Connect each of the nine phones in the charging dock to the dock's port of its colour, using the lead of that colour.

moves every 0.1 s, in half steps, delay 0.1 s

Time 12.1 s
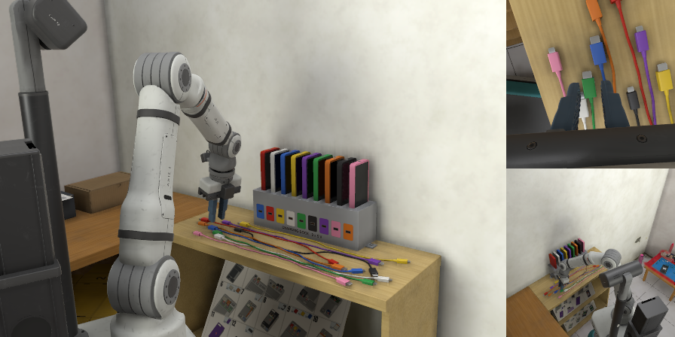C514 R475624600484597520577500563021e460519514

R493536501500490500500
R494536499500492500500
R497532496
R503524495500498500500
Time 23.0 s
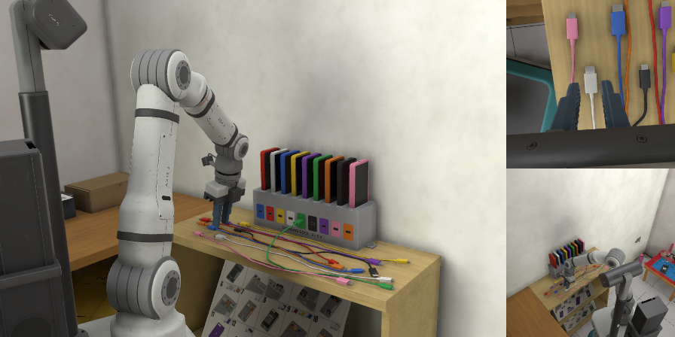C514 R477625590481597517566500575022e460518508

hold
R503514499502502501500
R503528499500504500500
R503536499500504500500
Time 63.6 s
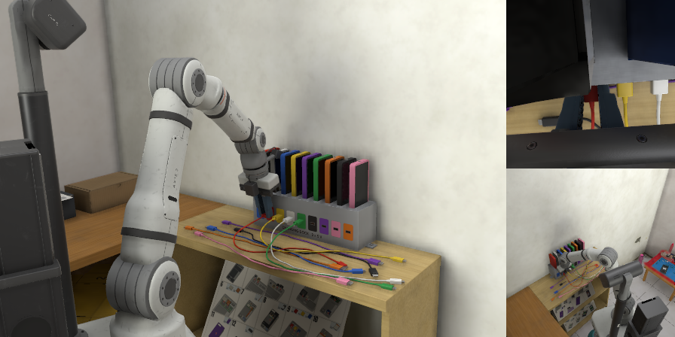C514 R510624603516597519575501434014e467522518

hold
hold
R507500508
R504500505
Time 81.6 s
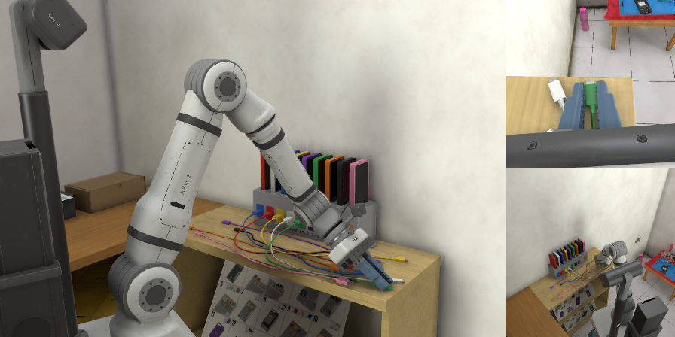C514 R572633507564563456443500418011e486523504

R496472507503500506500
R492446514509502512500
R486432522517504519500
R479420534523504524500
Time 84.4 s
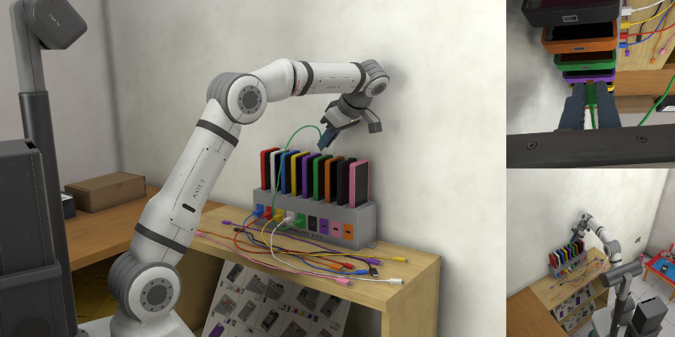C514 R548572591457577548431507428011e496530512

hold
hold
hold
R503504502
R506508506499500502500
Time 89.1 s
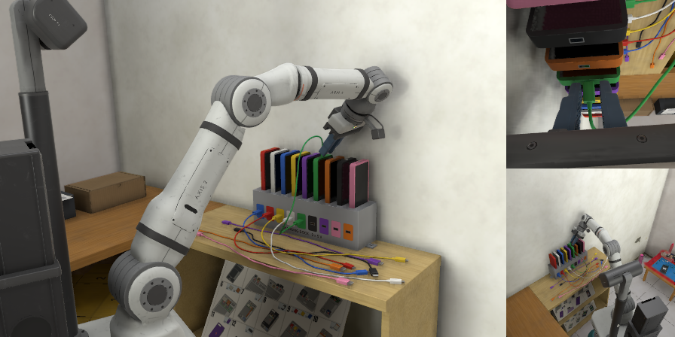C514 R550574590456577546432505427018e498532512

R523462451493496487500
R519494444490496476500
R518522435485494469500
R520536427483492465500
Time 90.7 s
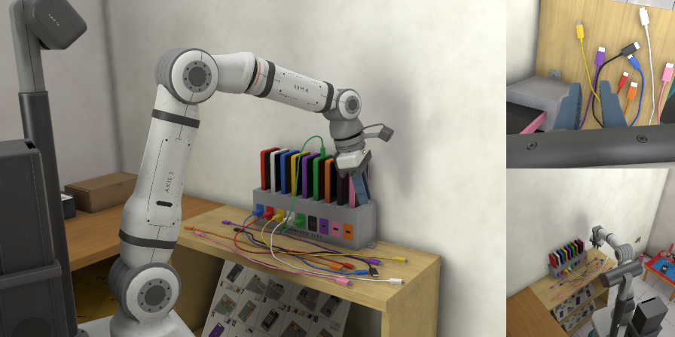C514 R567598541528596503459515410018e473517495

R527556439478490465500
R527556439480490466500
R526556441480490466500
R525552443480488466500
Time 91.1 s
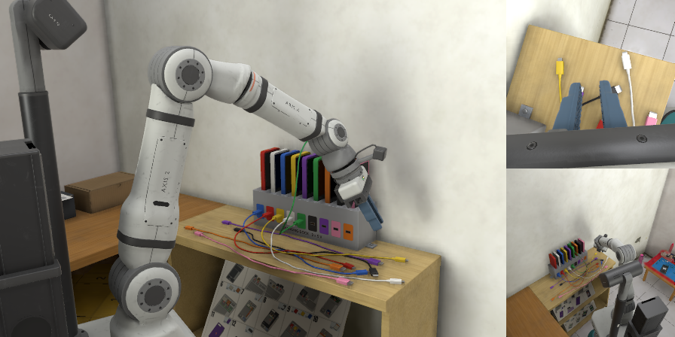C514 R572609529550586493469510406018e471516493

R523548446481488469500
R523544451481490471500
R518538460486492476500
R515528472488494480500
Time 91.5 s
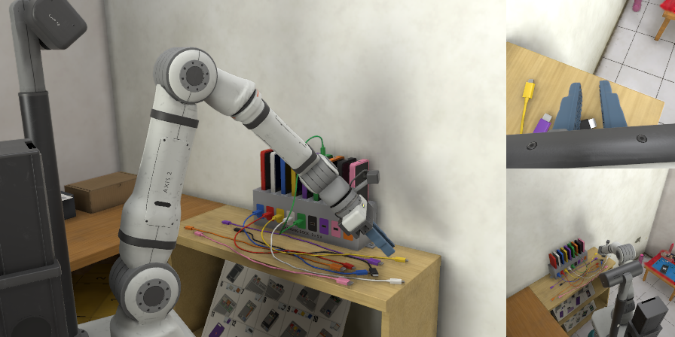C514 R577620517570571486478502402018e476518494

R510516483493496487500
hold
hold
hold
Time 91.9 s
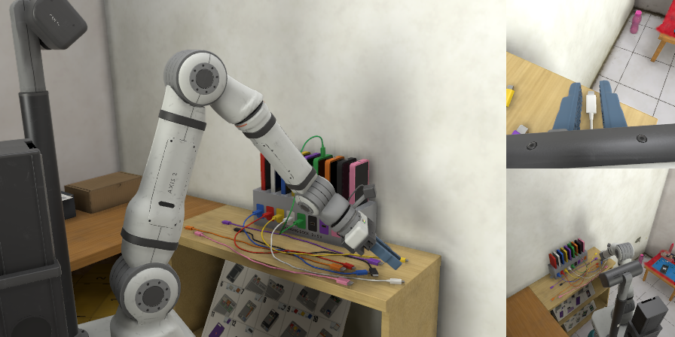C514 R579623514575565485481500402018e478518495

hold
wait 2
R497516501501502498500
R496530503501506498500
R496542503500508500500
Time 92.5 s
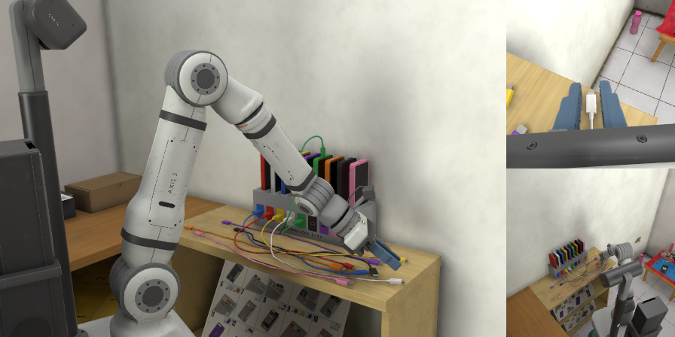C514 R578626514575564484479501402018e480519496

R496538503500508500500
R497534501
R497526501
R500516500
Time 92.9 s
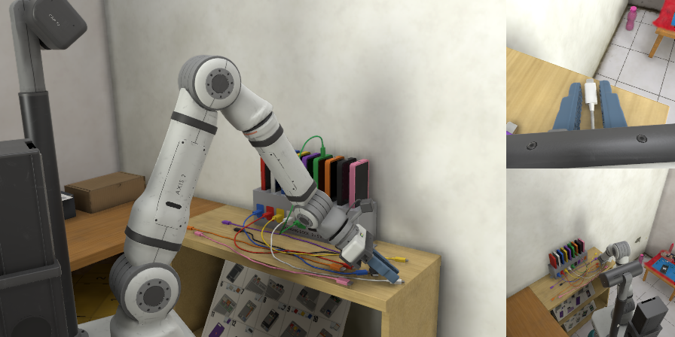C514 R578632515575564482476501403018e484521499

R500506500
hold
R500504500499500502500
R500504500499500502481
hold
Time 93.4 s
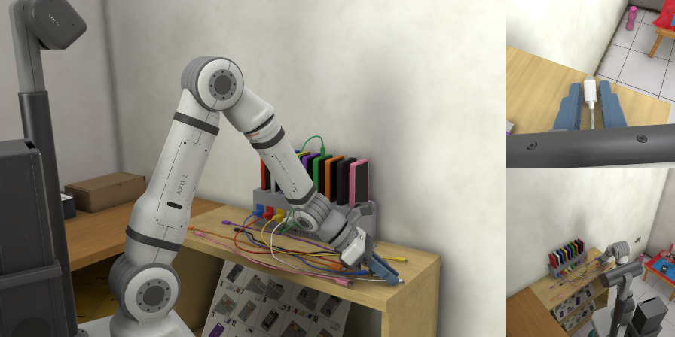C514 R578633515575564481476500403018e485522500

hold
hold
hold
hold
R498490499501500503500
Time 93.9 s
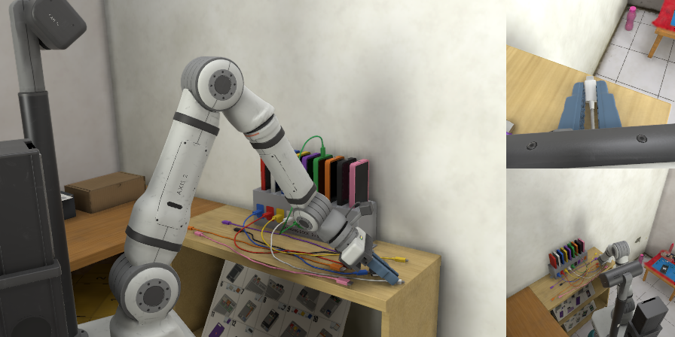C514 R578633515575564481476500403011e485522500

R493472496502500505500
R476452486501502514500
R453446481502504526500
R435442482503506531500
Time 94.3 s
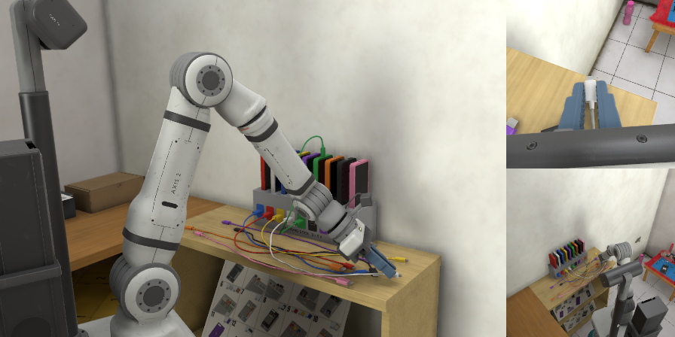C514 R573626513568571481474498403011e476518494

R422440484507508533500
R412438490508510534500
R402438496512510536500
R396438506514510537500
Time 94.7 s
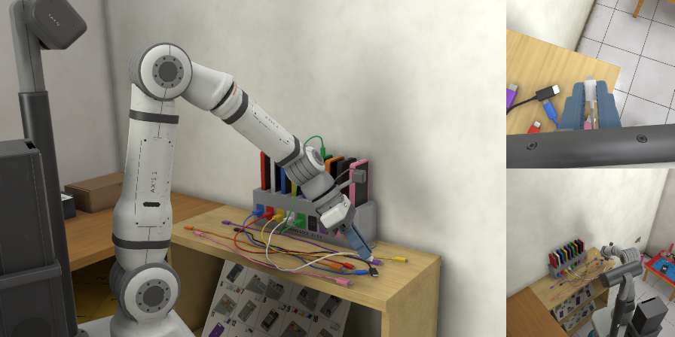C514 R556614511549585482469498405011e459514485

R391438515514512537500
R392440525514512537500
R394444535514512537500
R396446543515514538500
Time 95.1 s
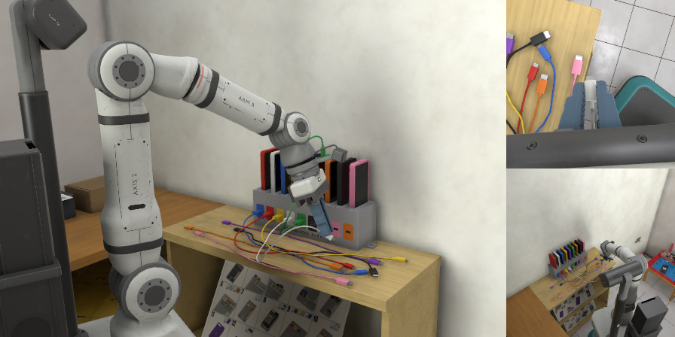C514 R538603514529595488463499407011e448513480

R398448553514514537500
R402450562515514536500
R407452569516514534500
R413456578516514534500
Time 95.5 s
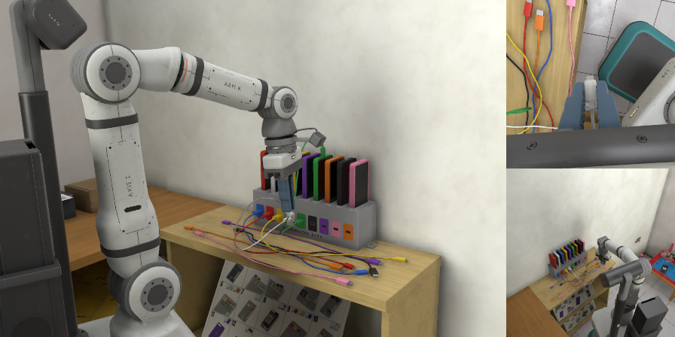C514 R516592527502600498454499411011e442513475

R419458588516514534500
R429460595515514531500
R437462602515514531500
R447466608514514528500
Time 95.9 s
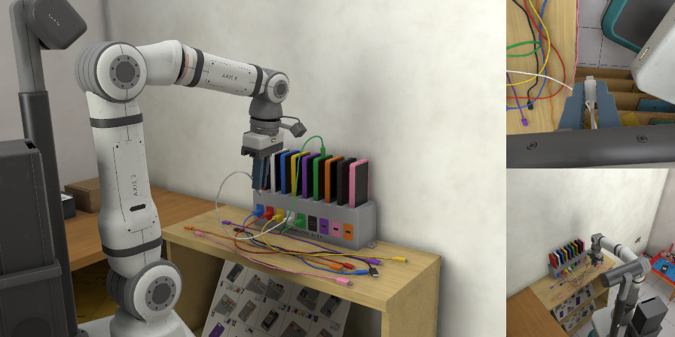C514 R503585543485599507448498415011e444513476

R460468613515514527500
R472470617514512524500
R484472619514512524500
R499476621513512521500
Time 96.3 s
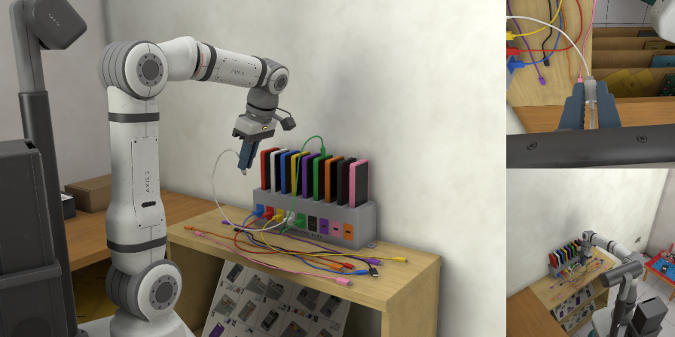C514 R496578565469593519442497419011e452513484

R512480619514510519500
R525482617515510515500
R538482613515510515500
R552484609514510512500
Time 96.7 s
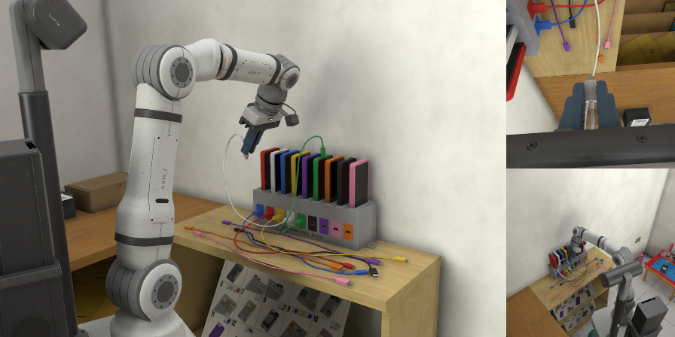C514 R499573589460587530437497423011e463516498

R564488604513508509500
R573492595515508506500
R579494585516508504500
R570500564517506502500
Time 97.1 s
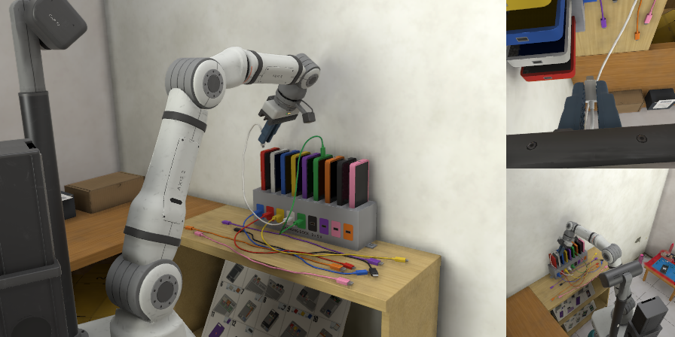C514 R513570610456580541433502426011e479524516

R550506541513504501500
R526506519510504499500
R510502506
hold
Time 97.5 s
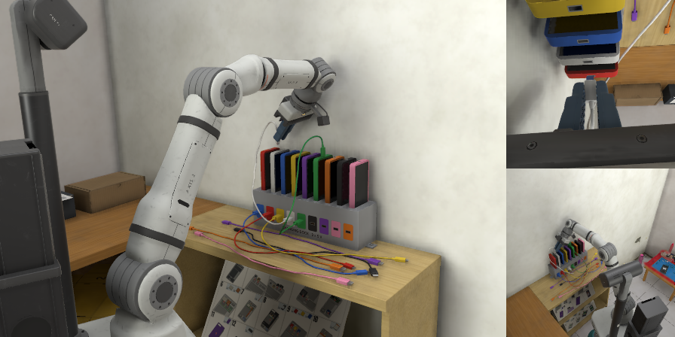C514 R520571616457577548431507428011e484527519

hold
R500500500
hold
R506496494
R511492488
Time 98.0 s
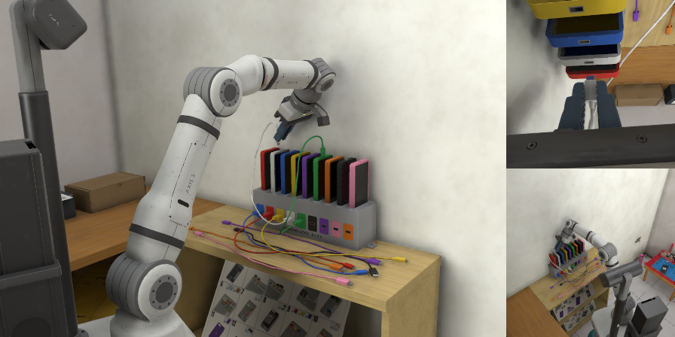C514 R521571616458577548431507428011e484527519

R516490484
R514490483
R509494487
hold
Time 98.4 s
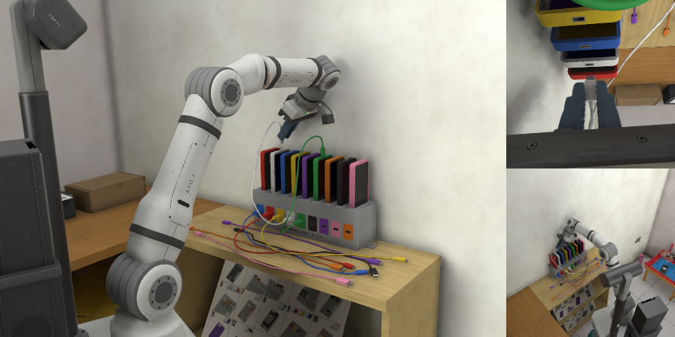C514 R523569613458577548431507428011e484527518

R501498498
hold
hold
hold
R493504508
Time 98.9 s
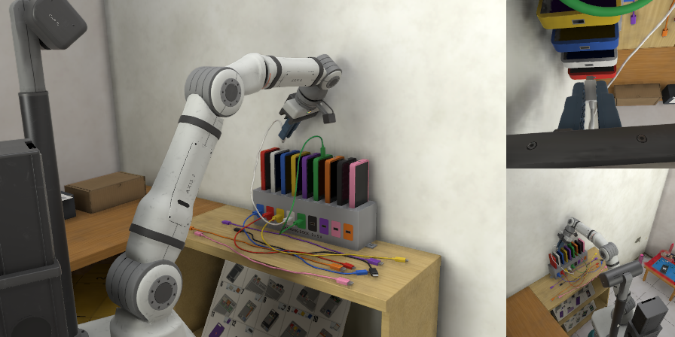C514 R524569613458577548431507428011e485527518

R488508514
R482512520
R484510516
R490506510
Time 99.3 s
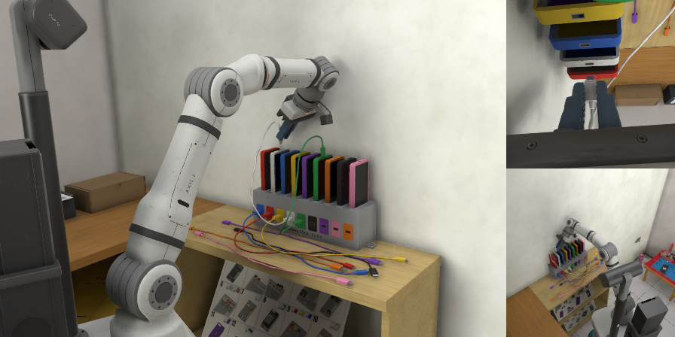C514 R521571615458577548431507428011e484527519

hold
hold
R500498500
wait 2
R503506499
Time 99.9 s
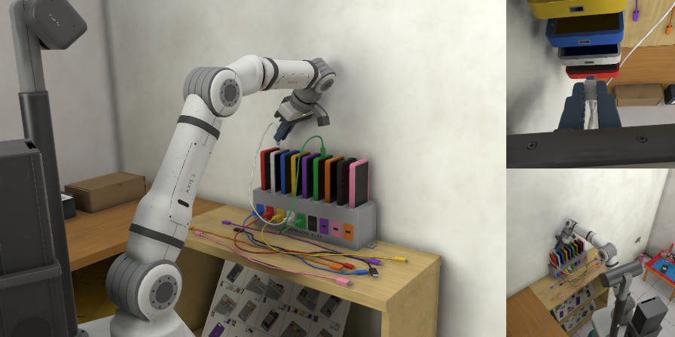C514 R520571616458577548431507428011e484527519

R506510497500498500500
R506514497
R504514497
R501514498498500499500
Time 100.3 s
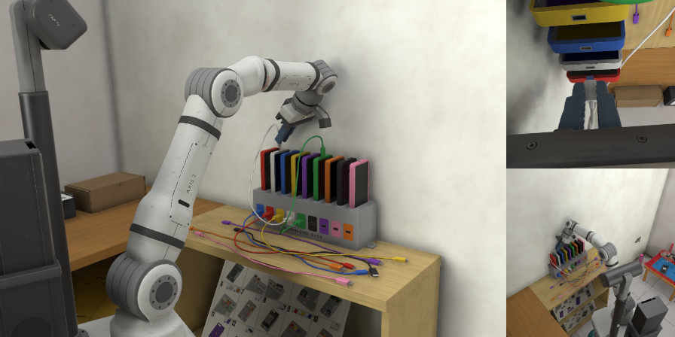C514 R521573616457577548432507427011e484528519

R501514498
R498512499497498501500
R498512499
R498514499499498502500
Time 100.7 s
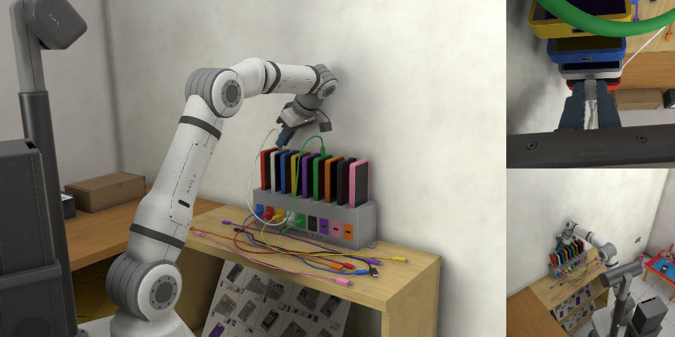C514 R521575616457577547432506427011e485528520

R497520501
R497522501497500501500
R496520503
R499522502
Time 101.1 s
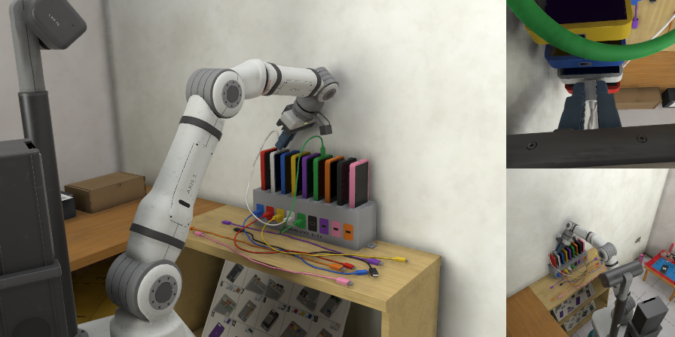C514 R521577616456576547432506427011e485528520

R499520502
R500516500
R500510500
R498508499
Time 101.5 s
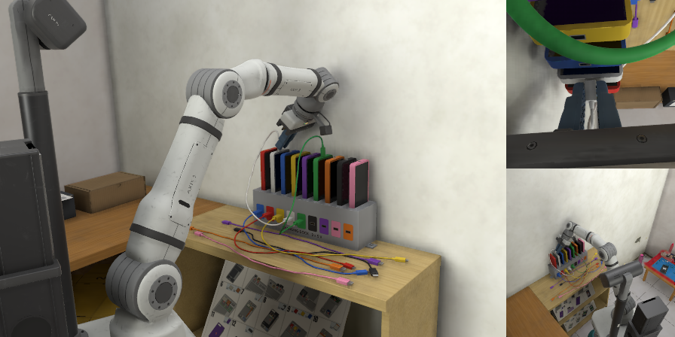C514 R521577616456576547432506427011e485528520

R497506501
hold
hold
hold
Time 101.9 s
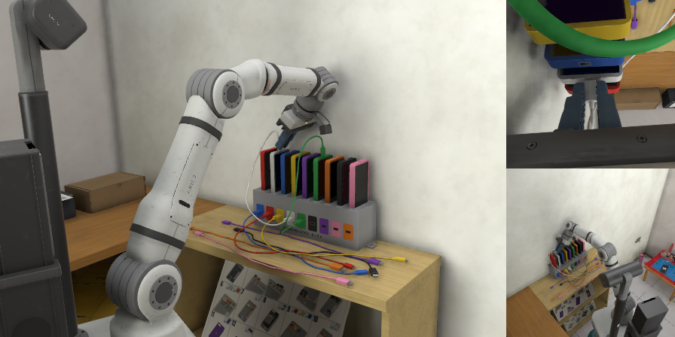C514 R521577616456577546432505427011e485528520

R500496500
R499488497
R499486497
hold
hold
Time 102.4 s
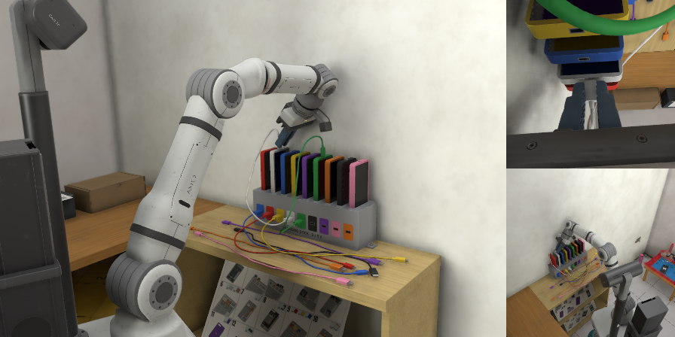C514 R521575615456577546432505427011e485528520

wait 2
R500498500
hold
R500496500
hold
R500498500
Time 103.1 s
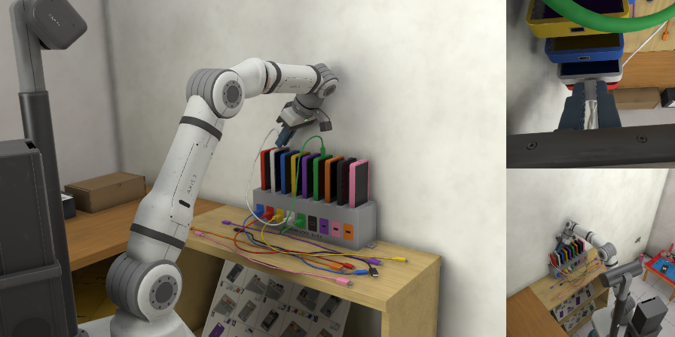C514 R521575615456577546432505427011e485528520

hold
hold
R499506502
R499514502500500500510
R499514502500500500507
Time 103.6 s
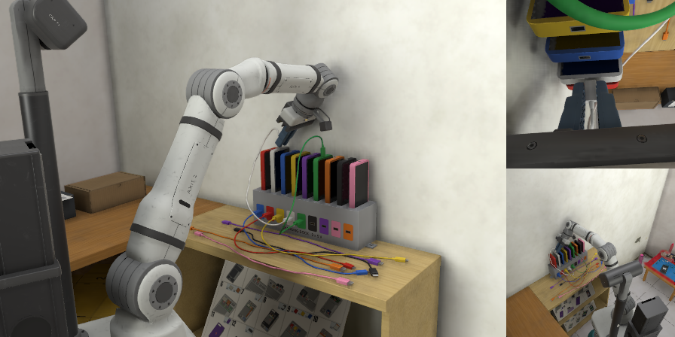C514 R521576616456577546432505427011e485528520

hold
hold
R501498498
R504486493
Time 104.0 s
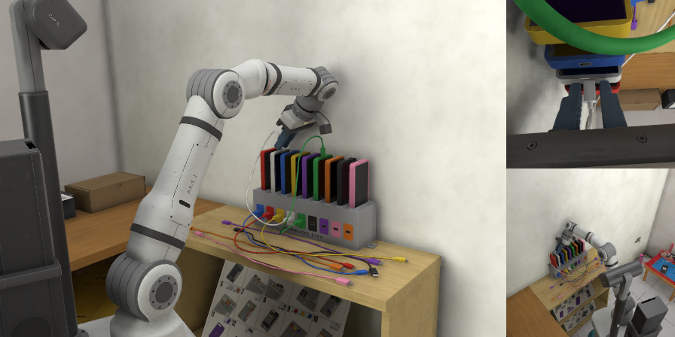C514 R521577616456577546432505427018e485528520

R510470485
R518446471
R529430456498498499500
R544432437491496491500
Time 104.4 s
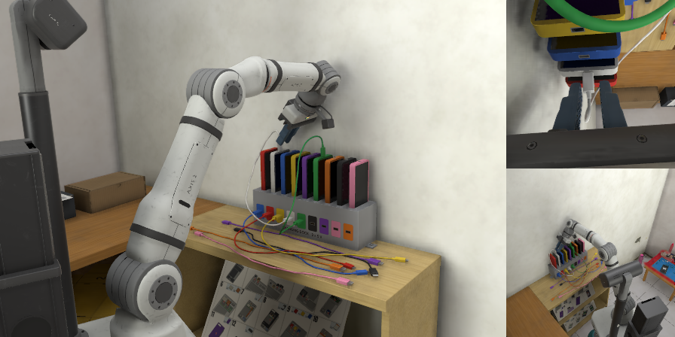C514 R524570612456577546432505427018e486528518

R557450422485494485500
R566472411481494480500
R568486405482492479500
R569502404481492476500
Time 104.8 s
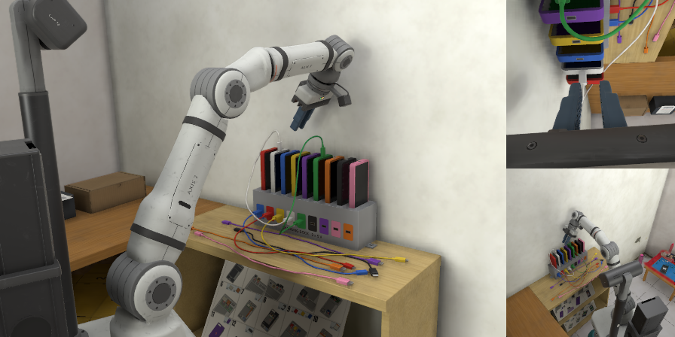C514 R535560596463586536436505424018e488527514

R570516402481490473500
R569532404480490471500
R568544410480490471500
R565558415480490471500
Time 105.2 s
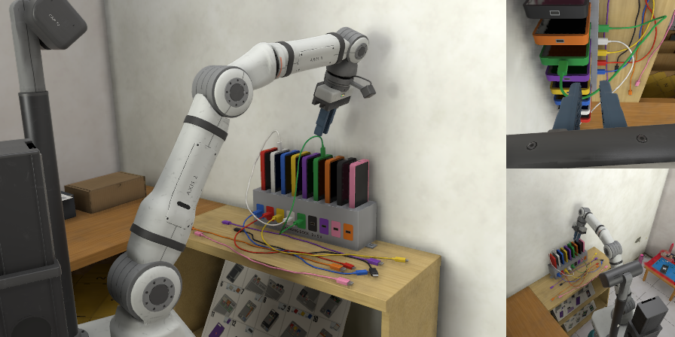C514 R547563579476594525441506420018e489526510

R566568422481490471500
R562578429481490471500
R562584438481490471500
R560588446483490472500
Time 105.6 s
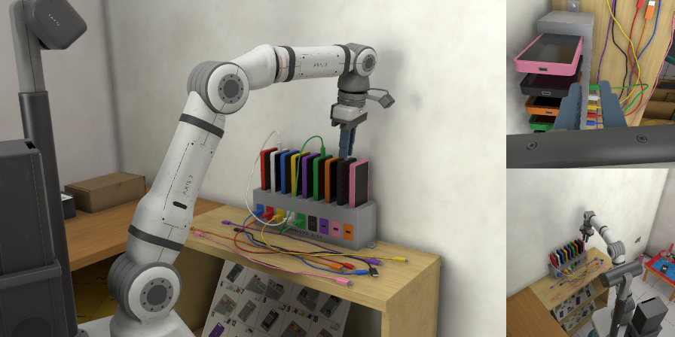C514 R561578562495599510448506415018e487524505

R557590451483490472500
R556594456483490472500
R556596460483490472500
R556598465483490472500
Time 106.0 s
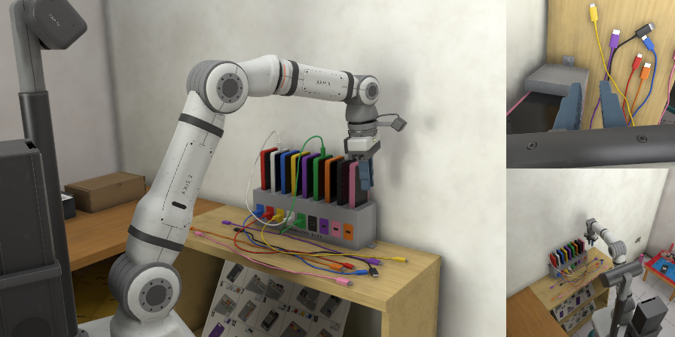C514 R573596552513599499455505411018e488524505

R555598466483490472500
R550596471483492472500
R547590473485492473500
R536570481488492480500
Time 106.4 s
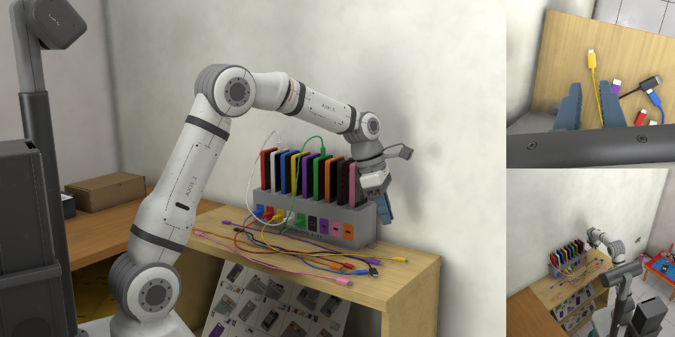C514 R583616545531594489461501408018e492527507

R525546488492494486500
R512522495
hold
R500500500501500498500
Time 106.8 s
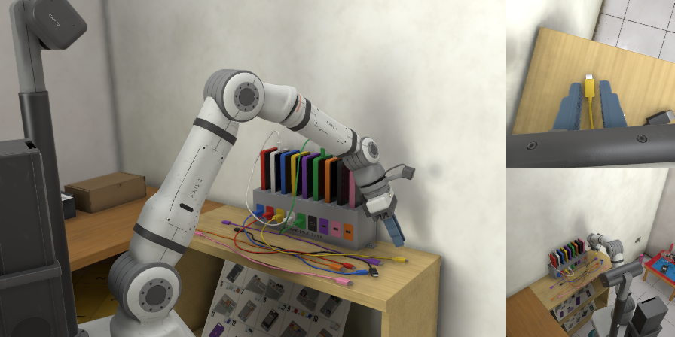C514 R588624543539591485465500406018e495529509

hold
hold
hold
R499512502500504500500
R498528503500508500500
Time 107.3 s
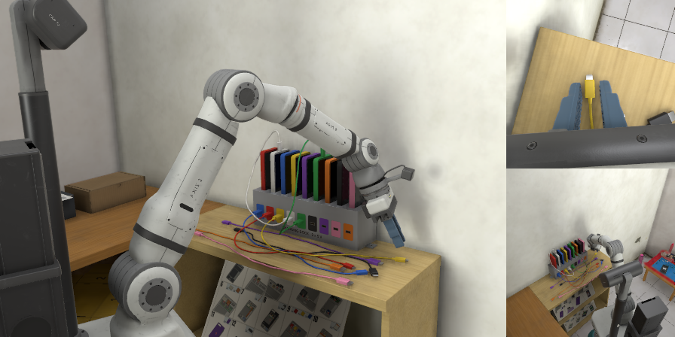C514 R588624543540591485465500406018e495528509

R498538503500508500500
R498536503500506500500
R499530502
R500524500
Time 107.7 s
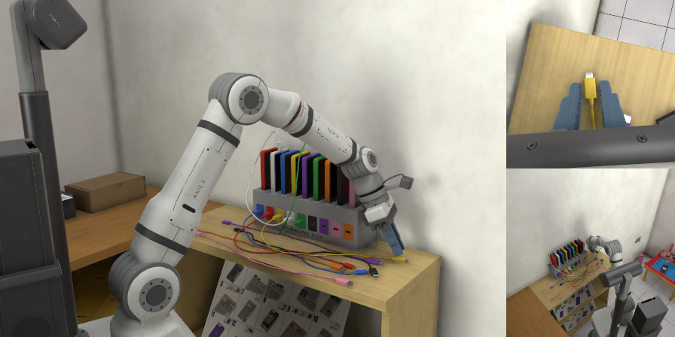C514 R588630543539591483460500408018e497530511

R498514499
R498506499
R500502500
hold
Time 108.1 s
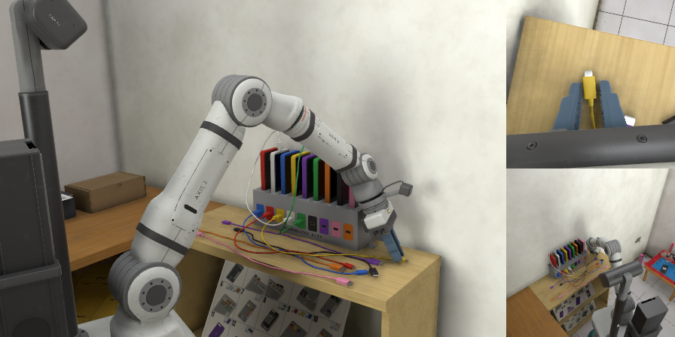C514 R587633544539591483460500408018e498532512

R500500500500500500481
hold
hold
hold
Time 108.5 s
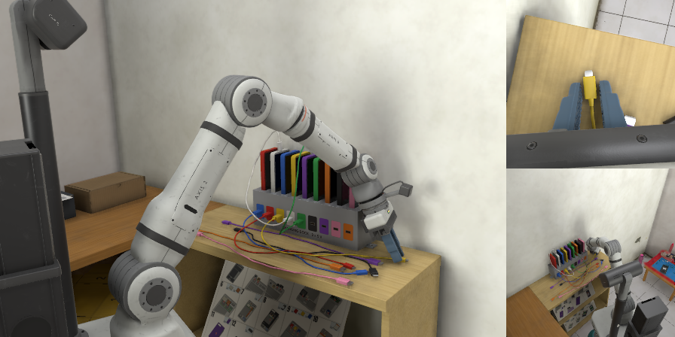C514 R587634544539591483460500408012e498532512

hold
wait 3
R504494493
R506492485500498500500
R515492469500496500500
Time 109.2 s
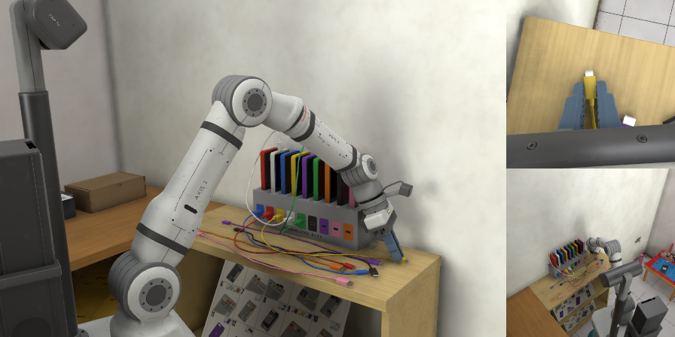C514 R588633543539591483460500408011e498531511

R521498459500494500500
R520502461
R512506475500498500510
R506504490498498499503
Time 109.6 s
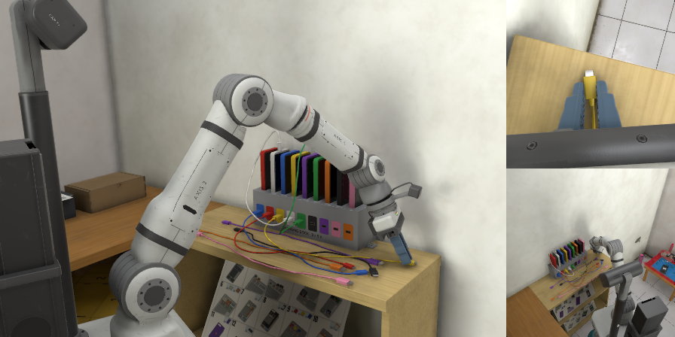C514 R591633536539591485463500407011e499531508

hold
hold
R499500502
hold
